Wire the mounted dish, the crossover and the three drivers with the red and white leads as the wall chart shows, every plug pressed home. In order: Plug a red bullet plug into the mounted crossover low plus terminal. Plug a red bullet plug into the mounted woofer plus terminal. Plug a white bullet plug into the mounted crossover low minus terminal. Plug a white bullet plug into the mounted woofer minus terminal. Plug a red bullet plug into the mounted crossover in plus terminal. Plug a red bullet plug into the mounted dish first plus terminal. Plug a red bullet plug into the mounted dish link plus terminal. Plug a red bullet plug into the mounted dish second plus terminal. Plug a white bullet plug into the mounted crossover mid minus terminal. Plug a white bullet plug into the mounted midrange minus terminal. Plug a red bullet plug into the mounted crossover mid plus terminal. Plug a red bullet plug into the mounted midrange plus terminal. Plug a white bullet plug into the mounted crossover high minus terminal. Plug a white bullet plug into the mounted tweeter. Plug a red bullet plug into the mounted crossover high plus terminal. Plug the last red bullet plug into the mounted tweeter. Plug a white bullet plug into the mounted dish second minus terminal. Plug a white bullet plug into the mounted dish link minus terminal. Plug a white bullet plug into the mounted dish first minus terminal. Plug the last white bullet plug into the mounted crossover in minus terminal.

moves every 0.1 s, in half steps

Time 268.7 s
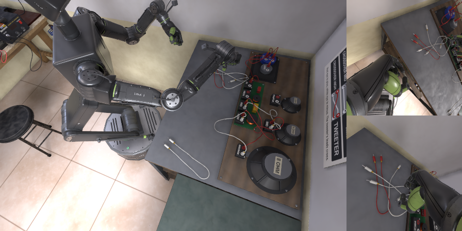C563 R554683412502600499554500584011t517529606i517565608m507543574r490540566l478539559e486651345 L491673450513546412444430456004t517467607i518439608m507457574r490460566l479460559e414686494

R458538589537496547500
R467538566534496544500
R480528539524498531500
R491516518514498519500
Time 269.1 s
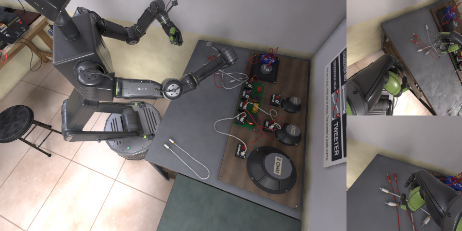C563 R546691428470593521552497585011t517529606i517565608m507543574r490540566l478539559e485653359 L491674450513545412444430456004t517467607i518439608m507457574r490460566l479460559e414686494

R496504505508500507500
R497500501
R498500499500500500500
hold
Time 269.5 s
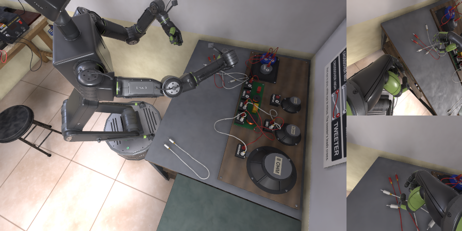C563 R546691429467591524552496585011t517529606i517565608m507543574r490540566l478539559e485652361 L491673450513545412444430456004t517467607i518439608m507457574r490460566l479460559e414686494

hold
hold
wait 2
R497498497
R498498495
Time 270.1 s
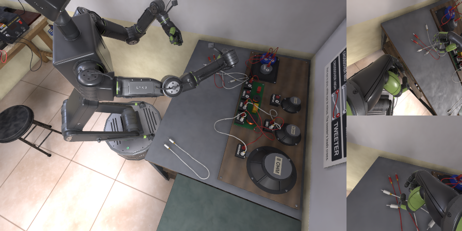C563 R546691429467591524552496585011t517529606i517565608m507543574r490540566l478539559e485652361 L491674450513545412444430456004t517467607i518439608m507457574r490460566l479460559e414686494

hold
hold
R496498499
hold
R493500501
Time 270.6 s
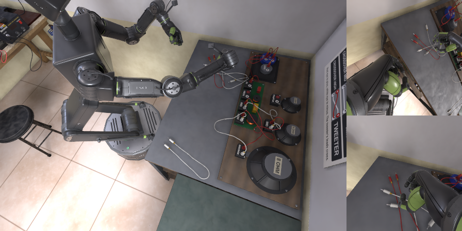C563 R546692428467591524552496585011t517529606i517565608m507543574r490540566l478539559e485652361 L491673450513545412444430456004t517467607i518439608m507457574r490460566l479460559e414686494

R478516511500502500500
R459532522500504500500
R448540528500504500500e480554470
R450538527503504499500e482546475
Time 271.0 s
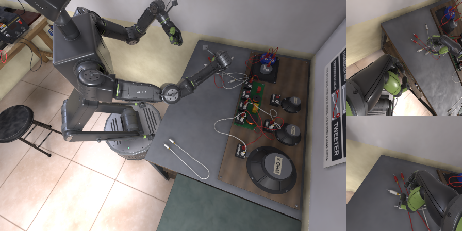C563 R539698433467591524554497584011t517529606i517565608m507543574r490540566l478539559e482661356 L491673450513545412444430456004t517467607i518439608m507457574r490460566l479460559e414686494

R465538518e486534488
R481536510
R492532503500500500500
R496526500t500505500i501495499
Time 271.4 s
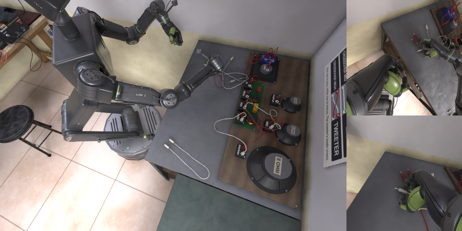C563 R534706435468591525555496584011t517529606i517565608m507543574r490540566l478539559e480666355 L491674450513545412444430456004t517467607i518439608m507457574r490460566l479460559e414686493

R498516499
R498514499i501495500
Ri500495500
Ri500495500
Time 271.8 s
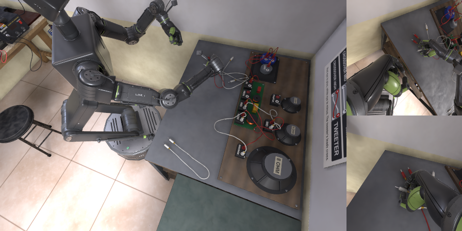C563 R534707435468591526555495584003t519533605i518559608m507543574r490540566l478539559e480667355 L491673450513546412444430456004t517467607i518439608m507457574r490460566l479460559e414686493

Rt498501501i500495500
Rt498503501i500495500
Rt498501501i500499500
Rt499504499i501495497m500500498r500500498l501501499
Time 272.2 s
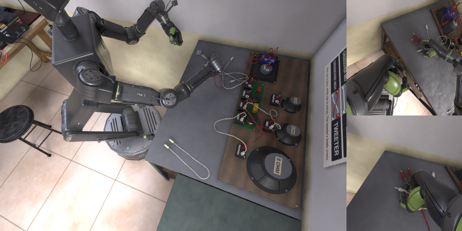C563 R534707436468591526555495584001t519534605i519556608m507543574r490540566l478539559e480666356 L491673450513545412444430456004t517467607i518439608m507457574r490460566l479460559e414686493

Rt500508497i502492495m500500497r500500497l501501497
Rm500500497r500500497
Rm500500497r500500497l501500497
Rm500500497r500500497
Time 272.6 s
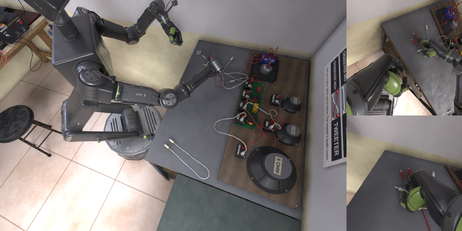C563 R534707435468591526555495584000t520535604i520556607m507543571r490540562l479539556e480667356 L491673450513545412444430456004t517467607i518439608m507457574r490460566l479460559e414686493

R498492495501504503500t499507498m500500497r500500497l500500498
R501464487503508508500
R507420477502512505500m500500497r500501497l500500498
R507384466497516497500t500505498i500495498m500500497l500501498
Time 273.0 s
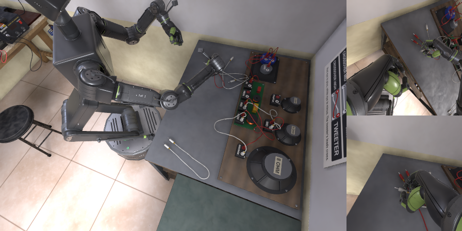C563 R535700433467590528559497581000t518535606i520555607m507543567r490540559l479540554e481665352 L491674450513545412444430456004t517467607i518439608m507457574r490460566l479460559e414686494

R509370456490516487500t500504498m500500497l500501498
R513374451485514479500t500505497i500494497m500500497r499501498
R522380444478512469500t500506497i501493496m500501498l500501499
R528392436470510462500t500507497r500501499e521428465
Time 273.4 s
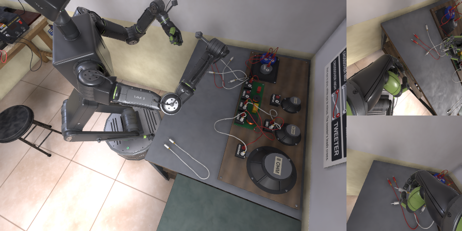C563 R540673423484597521567495574000t518535606i519555608m507544564r490542557l478541552e484655342 L491673450513545412444430456004t517467607i518439608m507457574r490460566l479460559e414686494

R535412430465510458500t501508496i502492495m500501499r500502499l500501499
R543430425460510454500
R550456423459508451500t501509496i502491495
R555478423459506451500t500508497
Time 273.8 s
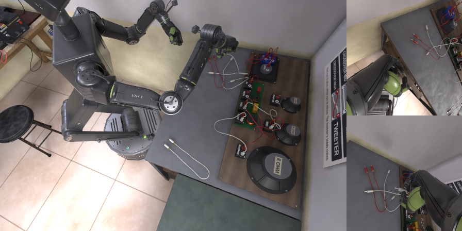C563 R550659406518598494570492571000t518535606i520555608m507545563r490543556l478542551e486643335 L491673450513545412444430456004t517467607i518439608m507457574r490460566l479460559e414686494

R559502423459504451500i500492496
R564520422459502453500t500507497i498494497
R569538420456500454500i499494497
R570552423454500453500t501507496i501493496
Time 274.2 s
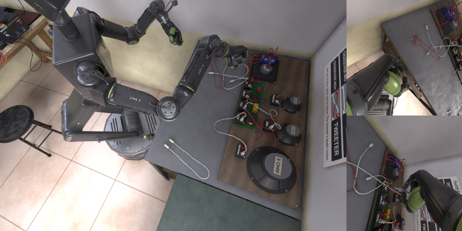C563 R566662388549580465568490573000t517535606i519555608m507545563r490543556l478542551e484645327 L491673450513545412444430456004t517467607i518439608m507457574r490460566l479460559e414686494

R569566426453496455500t502508496i502492495
R564574431452492459500t502509496e486530481
R547562448458490470500t501509496
R525538469471490482500
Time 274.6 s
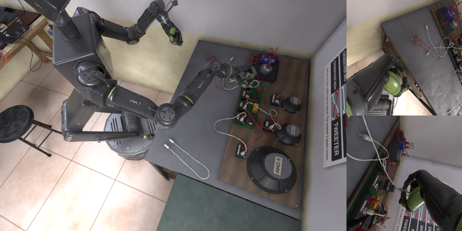C563 R580675373570548447562497578000t518535606i520555608m507545563r490543556l478542551e481651323 L491674450513546412444430456004t517467607i518439608m507457574r490460566l479460559e414686494

R509518489484492491500t500508496
R502506494t500506497i500494497
R501500498498498499500t500504498i499496498
Rm500500501r500500501l500500501
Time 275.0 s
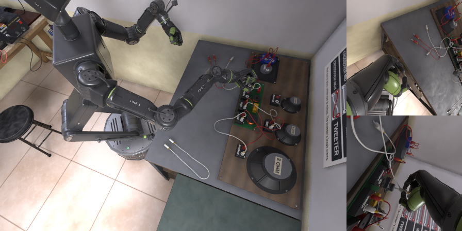C563 R582677371574541446559500581000t518535606i519555608m507545563r490543556l478542551e481652323 L491673450513546412444430456004t517467607i518439608m507457574r490460566l479460559e414686494

R497498501r500499501
hold
hold
hold
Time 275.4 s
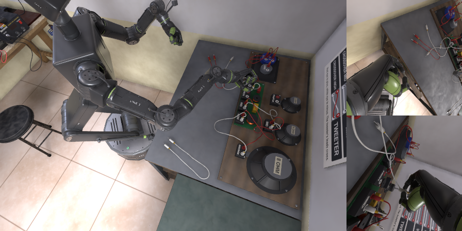C563 R582678371574541446559501581000t518535606i519555608m507545563r490542557l478542552e481652322 L491673450513546412444430456004t517467607i518439608m507457574r490460566l479460559e414686494

hold
hold
R499496504
hold
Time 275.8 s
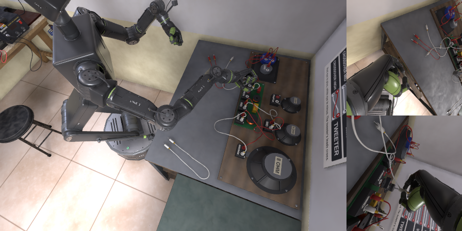C563 R582678371574541446559500581000t518535606i519555608m507545563r490542557l478542552e481652323 L491673450513546412444430456004t517467607i518439608m507457574r490460566l479460559e414686494

hold
hold
R495510502499500491500
R492526503499500487500
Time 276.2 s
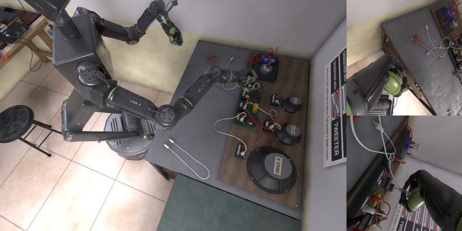C563 R582678371575539446559499581000t518535606i519555608m507545563r490542557l478542552e480653323 L491673450513546412444430456004t517467607i518439608m507457574r490460566l479460559e414686494

R490540503499500491500i501495497m500500501
R493538501
R496530500
R497520501
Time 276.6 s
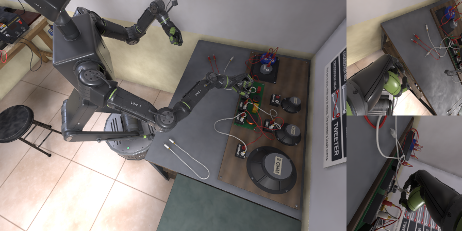C563 R581686372576536446559497581000t518535606i519555608m507545564r490542557l478542552e479658323 L491674450513546412444430456004t517467607i518439608m507457574r490460566l479460559e414686494

R497514501
R497510501
R498508499
R498508499
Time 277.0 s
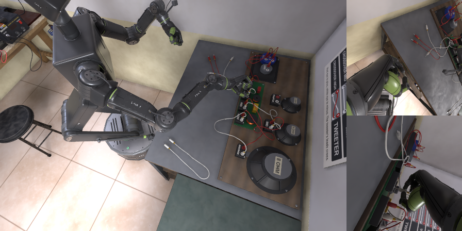C563 R581689372576536446559497581000t518535606i519555608m507545564r490542557l478542552e478659324 L491673450513546412444430456004t517467607i518439608m507457574r490460566l479460559e414686494

hold
R497500501
hold
hold
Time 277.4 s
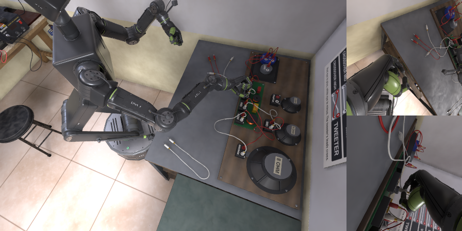C563 R581690372576536446559497581000t517535606i519555608m507545564r490542557l478542552e478660324 L491673450513546412444430456004t517467607i518439608m507457574r490460566l479460559e414686494

R500504500t500505498r500500501
R500508500t501508496i502492495
R497512501t501509495i502491494m500500499r500501500l501500500
R496514500t502511495i502489493r500501499
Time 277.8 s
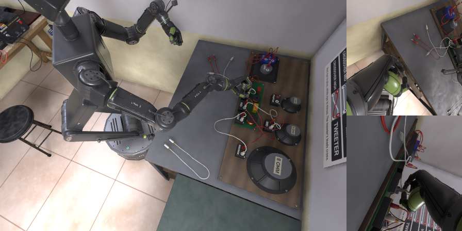C563 R581691372576536446559497581000t516535606i519555608m507545564r490543557l478542552e478660325 L491673450513545412444430456004t517467607i518439608m507457574r490460566l479460559e414686494

R496518500t503513494i502487492
R498518499t503514493i502486491l500500499
R501520498t504516491i503484489
R501522498t505517490i503483487m500500499
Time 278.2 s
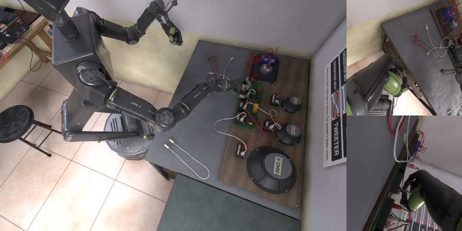C563 R581692372576536446559497581000t515535606i519555608m507545563r490543557l478542551e478661325 L491673450513545412444430456004t517467607i518439608m507457574r490460566l479460559e414686493

R496524499
R494522500i504483488r500500499
R495524502
R496524505
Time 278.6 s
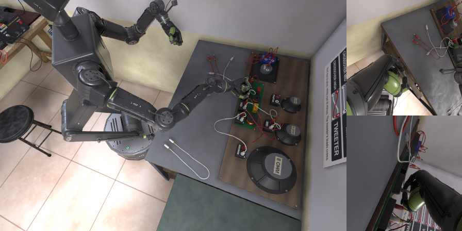C563 R581694371576536446559496581000t514536605i519555608m507545562r490543556l478542551e478662326 L491673450513545412443430456004t517467607i518439608m507457574r490460566l479460559e414686493

R496522505
R499518504
hold
hold
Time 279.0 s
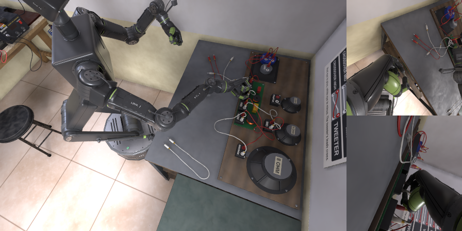C563 R581694371576536446559496581000t514535605i519555608m507545562r490543556l478542551e478662326 L491673450513545412443430456004t517467607i518439608m507457574r490460566l479460559e414686493

hold
hold
Rt508517491i504484488
R497514503t505511495i502490493 L499498491498500499500
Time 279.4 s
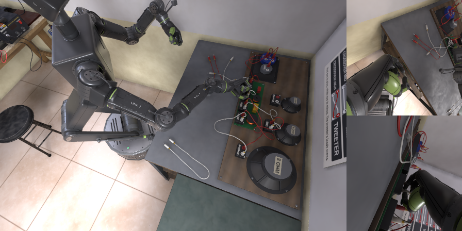C563 R581694371576536446559496581000t514535606i519555608m507545562r490543556l478542551e478662326 L491673449513545412443430456004t517467607i518439608m507457574r490460566l479460559e414686493

R497504501t501502499i501498499 L496494468493500497500
R497498501t499498500i499502500 L493488437486502497500
R497496501t499496501i498503500 L486480406479504494500
R494490504t500496502i499504500 L484474386475504492500e503520460
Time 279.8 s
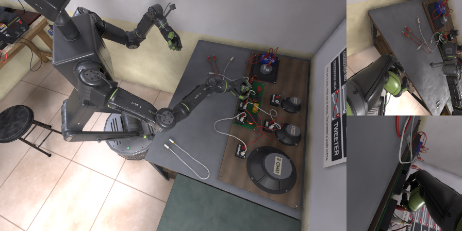C563 R581694372576537446559497581004t513532606i519557608m507545562r490543556l478542551e478662325 L489670434513534407440428465004t517467607i518439608m507457574r490460566l479460559e415689487

R483480510t500497500i499503500 L479472377473504491500e502510479
R474468516i499501500 L480474390475502492500e503504486
R474458517t502502499i499502500m500499505r500498504l500498504 L483480420481502494500e503502493
R479452515507504505500t503502500m500499506r500499504l500499503 L490486451486502497500e503498499
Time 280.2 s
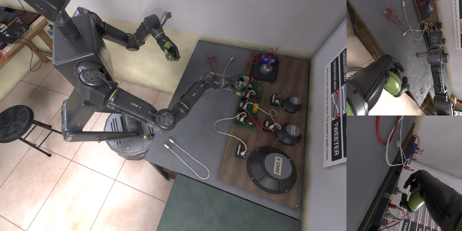C563 R576688375576537446559497581006t514532606i518560608m507544565r490542558l478540553e478661324 L486665413513519403436426477004t517467607i518439608m507457574r490460566l479460559e415691483

R482448512524510516500t503502500m499501507r500498507l501498506 L495494481e501496503
R482444512536514528500t502497500i499505499m499500506r500499504l501500503
R475436518540516534500m500500505r500500503l500500503e517458505
R467432523537514537500r500500502l500500502
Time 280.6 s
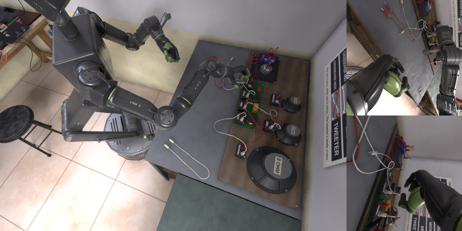C563 R572677378560564452568490573010t517530606i518565607m506544573r490541563l478540557e480654323 L486665411513517402436426479004t517467607i518439608m507457574r490460566l479460559e415690484

R458422530534510539500i500501500m500500502
R450418534532504543500r500500502
R443416533531500547500r500500502l501500501
R438422525529496551500
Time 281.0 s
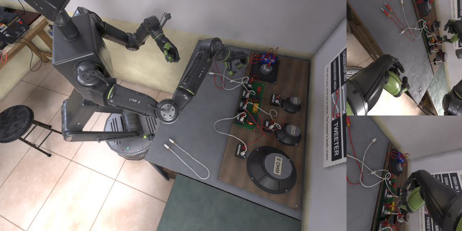C563 R560661385534589468572497569011t517529606i518565608m506544574r490541566l479540559e484645326 L486665411513517402436426479004t517467607i518439608m507457574r490460566l479460559e415690484

R435432512526492554500
R440456489524486553500
R450484463525482551500
R462516433525478549500
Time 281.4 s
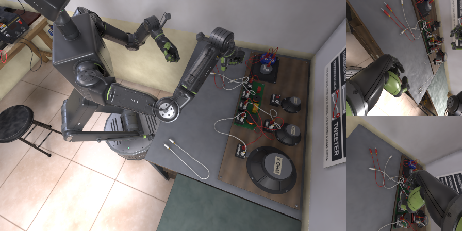C563 R547654382500599487563510577011t517529606i518565608m506544574r490541566l479540559e484639326 L486665411513517402436426479004t517467607i518439608m507457574r490460566l479460559e415690484

R472542409527474545500
R478554399531474541500
R481552402537474537500
R483538424537478530500
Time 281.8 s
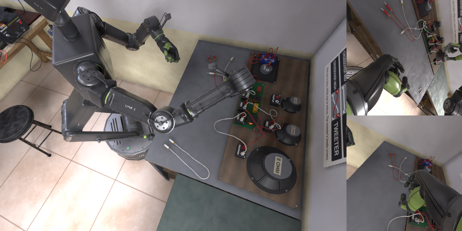C563 R542665362472596509544504590011t517529606i518565608m506544574r490541566l479540559e480644317 L486665411513517402436426479004t517467607i518439608m507457574r490460566l479460559e415690484

R484518455530484521500
R487504478519492512500
R492498493509496506500
hold
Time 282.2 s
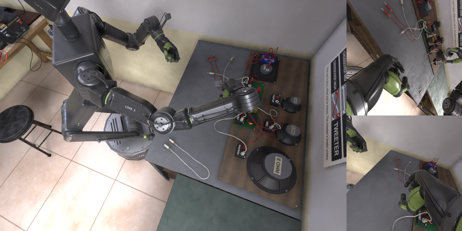C563 R540666358464591519538496592011t517529606i518565608m506544574r490541566l479540559e480645317 L486665411513517402436426479004t517467607i518439608m507457574r490460566l479460559e415690484

hold
hold
B502502503
B509510514
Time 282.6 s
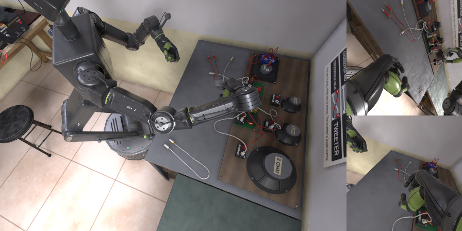C563 R540666359464591519538496593011t517529606i518565608m506544574r490541566l479540559e481645318 L486665412513518402436426478004t517467607i518439608m507457574r490460566l479460559e415690484

B518523531
B526534545
B531540552
B531539551
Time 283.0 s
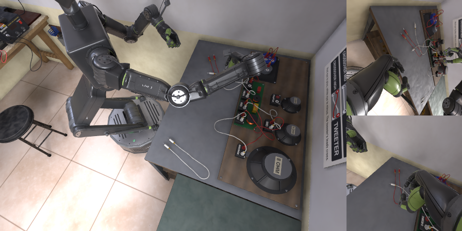C563 R550666399461591514525496597011t517529606i518565608m506544574r490541566l479540559e494645346 L489665445526517405440426470004t517467607i518439608m507457574r490460566l479460559e409690503

R497498497 B525531542
B516519527
hold
L496496488503500499500
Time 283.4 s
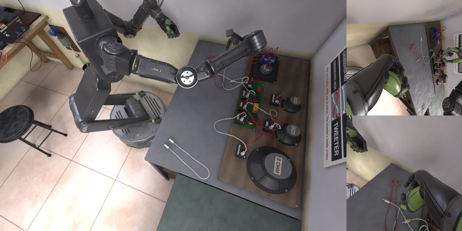C563 R552666418461591511518496598011t517529606i518565608m506544574r490541566l479540559e502645366 L488665460532517407442426466004t517467607i518439608m507457574r490460566l479460559e405690516

hold
hold
R500500511 L503500510
hold
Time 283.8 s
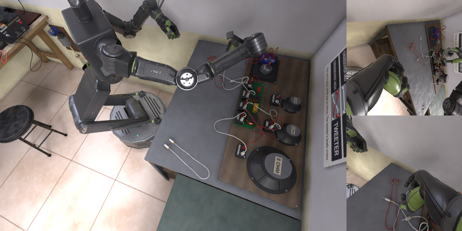C563 R553666417460591511519496598011t517529606i518565608m506544574r490541566l479540559e502645366 L489665459532518407442426466004t517467607i518439608m507457574r490460566l479460559e405690515

hold
hold
hold
hold
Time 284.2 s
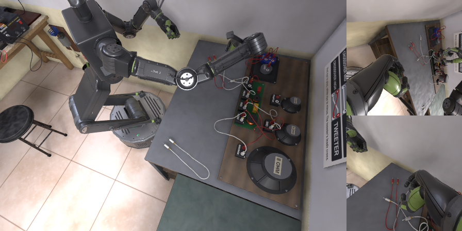C563 R552666417461591511519496598011t517529606i518565608m506544574r490541566l479540559e502645366 L489665459532518407442426466004t517467607i518439608m507457574r490460566l479460559e405690515

R496522500
R496552500500502500500
R494586498
R495604496500502500500
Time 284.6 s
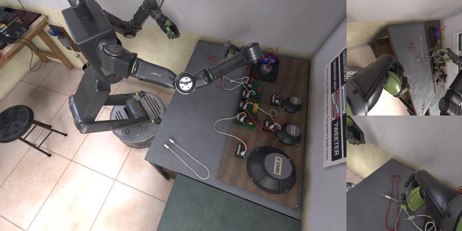C563 R552680417460591512520496598011t517529606i518565608m506544574r490541566l479540559e501650364 L489665459532518407442426466004t517467607i518439608m507457574r490460566l479460559e405690515

R494586498
R496554500501502498500
R497526501
R498510499
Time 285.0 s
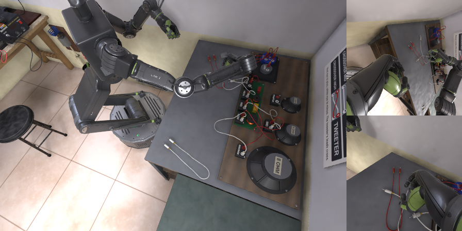C563 R552691416461591512521496598011t517529606i518565608m506544574r490541566l479540559e498656363 L489665459532518407442426466004t517467607i518439608m507457574r490460566l479460559e405690515

hold
hold
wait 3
R475516509498490499500
R455534516498478499500
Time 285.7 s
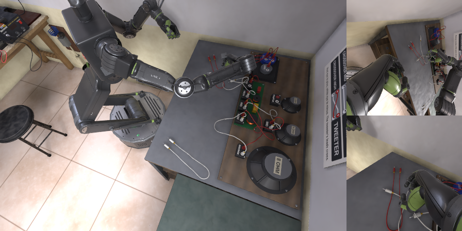C563 R550693417461591511518496598011t517529606i518565608m506544574r490541566l479540559e498657363 L489665459532518407442426466004t517467607i518439608m507457574r490460566l479460559e405690515

R447542519500472500500
R449540518500474500500
R464538514498482499500
R483534506
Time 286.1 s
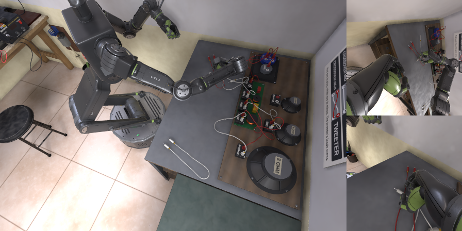C563 R540702420460591503500497600011t517529606i518565608m506544574r490541566l479540559e496663364 L489665459532518407442426466004t517467607i518439608m507457574r490460566l479460559e405690515

R493530501
R496526500t500505500i500495500
R497516501
R497514503t500504501i501495500
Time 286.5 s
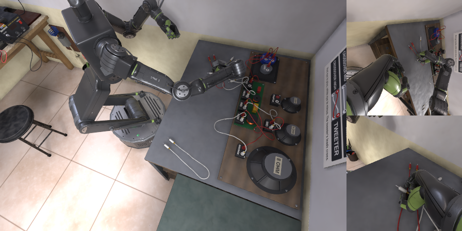C563 R540706420460592503500497600007t518531605i518562608m506544574r490541566l479540559e495664364 L489665459532518407441427466004t517467607i518439608m507457574r490460566l479460559e405690515

Ri500495500
Ri501495500
Rt498502501i500495500
Rt498503501i500495500
